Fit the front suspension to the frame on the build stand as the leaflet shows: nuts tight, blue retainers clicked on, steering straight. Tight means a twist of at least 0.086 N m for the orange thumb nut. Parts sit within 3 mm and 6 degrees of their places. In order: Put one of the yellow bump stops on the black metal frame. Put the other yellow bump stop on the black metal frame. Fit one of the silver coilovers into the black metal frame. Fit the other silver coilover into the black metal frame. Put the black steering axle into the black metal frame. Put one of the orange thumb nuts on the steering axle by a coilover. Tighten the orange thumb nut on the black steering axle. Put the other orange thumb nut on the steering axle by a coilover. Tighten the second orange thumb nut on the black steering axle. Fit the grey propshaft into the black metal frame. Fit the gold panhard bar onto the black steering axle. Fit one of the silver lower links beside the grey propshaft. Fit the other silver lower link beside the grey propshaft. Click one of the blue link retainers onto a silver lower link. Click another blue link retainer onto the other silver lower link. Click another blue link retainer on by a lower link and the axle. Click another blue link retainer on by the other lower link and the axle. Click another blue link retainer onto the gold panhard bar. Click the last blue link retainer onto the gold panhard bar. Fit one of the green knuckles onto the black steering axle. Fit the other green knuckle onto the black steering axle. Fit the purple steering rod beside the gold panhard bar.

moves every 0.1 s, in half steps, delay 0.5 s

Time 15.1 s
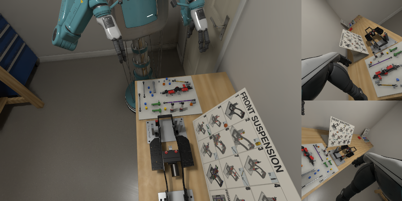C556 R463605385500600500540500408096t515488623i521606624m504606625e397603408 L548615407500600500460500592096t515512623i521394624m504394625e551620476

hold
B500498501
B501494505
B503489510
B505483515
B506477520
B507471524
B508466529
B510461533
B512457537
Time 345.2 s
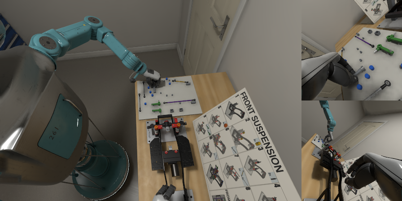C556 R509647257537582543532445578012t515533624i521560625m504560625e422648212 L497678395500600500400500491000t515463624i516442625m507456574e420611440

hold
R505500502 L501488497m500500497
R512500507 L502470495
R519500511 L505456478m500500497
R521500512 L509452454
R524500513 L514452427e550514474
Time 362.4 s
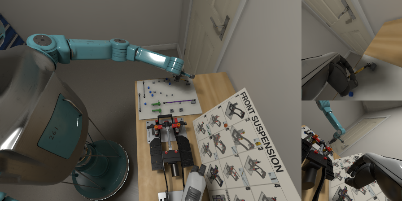C556 R535647272536582544531445578012t515533624i521560625m504560625e445638227 L533672403502600500473500404000t518463606i520447608m506456566e457619406

L488480457494546496500
L488480457494546496500
L488482457495546498500
L489484454495548498500
L489482454495548498500
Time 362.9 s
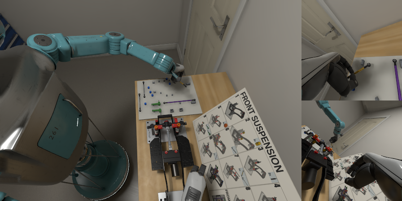C556 R535647272536582544531445578012t515533624i521560625m504560625e445638227 L531665393504600497435500424000t518463606i520447608m506456566e451617416

L490482456495546498500
L489482454493546499500e496486511
L489484454494548501500
L489486454494548501500
L489486454494546501500
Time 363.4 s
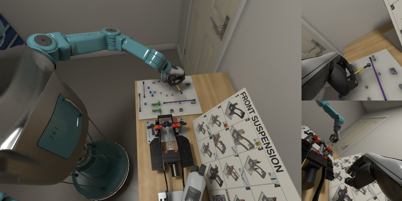C556 R535647272536582544531445578012t515533624i521560625m504560625e445638227 L527660381504599491409500458000t518463606i520447608m506456566e446616422

L491486453494546501500
L491486453494548501500
L489488454494548501500
L489488454494546501500
L491488453496546502500
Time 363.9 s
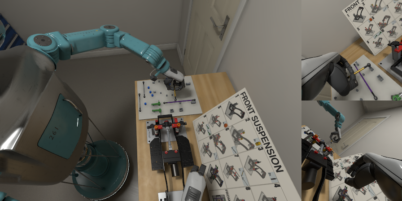C556 R535647272536582544531445578012t515533624i521560625m504560625e445639227 L524656369499599485400499501000t518463606i520447608m506456566e445613424

L491490453496548502500
L489492454495548503500
L489492454495548504500
L492492455497548504500
L492492455497546504500
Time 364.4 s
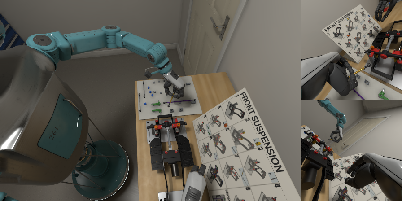C556 R535647272536582544531445578012t515533624i521560625m504560625e445639227 L521653356492598482409500542000t518463606i520447608m506456566e448612422

L490496456497546504500
L491498458497548504500t500498500e533490443
L492500460497548504500
L493502461497546504500
L493510466500542504500
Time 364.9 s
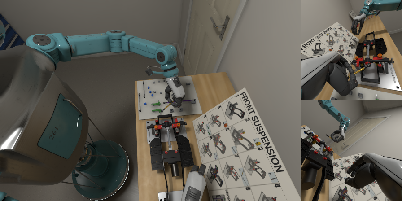C556 R535647272536582544531445578012t515533624i521560625m504560625e445639227 L518650344481597485436500577000t518463606i520447608m506456566e456613412

L494518474500538504500
L497524484501522502500
L497526495500508500500
L500516500
L500506500
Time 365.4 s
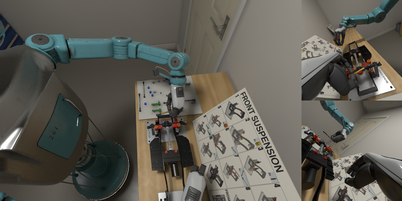C556 R535647272536582544531445578012t515533624i521560625m504560625e445638227 L516650333473596492474501596000t518463607i520447608m506456566e464611396

hold
hold
hold
hold
hold
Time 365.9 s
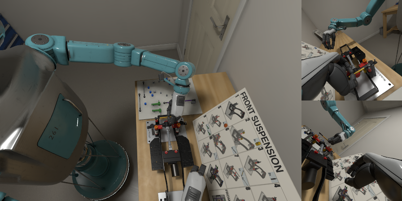C556 R535647272536582544531445578012t515533624i521560625m504560625e445638227 L515655330470595497491501600000t518463607i520447608m506456566e467611386

L504504500500500504500
L505508502500500509500
L504506500
hold
hold
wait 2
